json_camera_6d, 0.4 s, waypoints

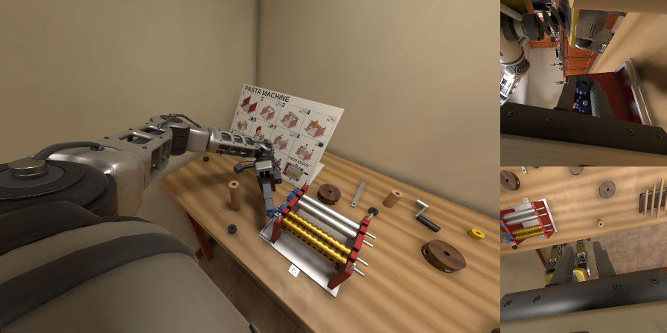R 371 25 55, 0 74 67, 77 43 -48, 31. L 53 113 449, 5 82 -57, 20 55 81, 24. Base. Head 40 42. Camera 1321, 0 -74 -67
{"right": {"position": [0.371, 0.025, 0.055], "rotation": [0.642, -0.516, 0.567, 0.767, 0.430, -0.477], "gripper": 0.031}, "left": {"position": [0.053, 0.113, 0.449], "rotation": [-0.979, 0.152, 0.136, 0.198, 0.547, 0.813], "gripper": 0.024}, "base": [0.000, 0.000, 0.000], "head": [0.695, 0.734]}

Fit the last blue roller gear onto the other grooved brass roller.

{"right": {"position": [0.371, 0.025, 0.055], "rotation": [0.642, -0.516, 0.567, 0.767, 0.430, -0.476], "gripper": 0.031}, "left": {"position": [0.061, 0.117, 0.444], "rotation": [-0.979, 0.152, 0.136, 0.198, 0.548, 0.813], "gripper": 0.014}, "base": [0.000, 0.000, 0.000], "head": [0.694, 0.733]}
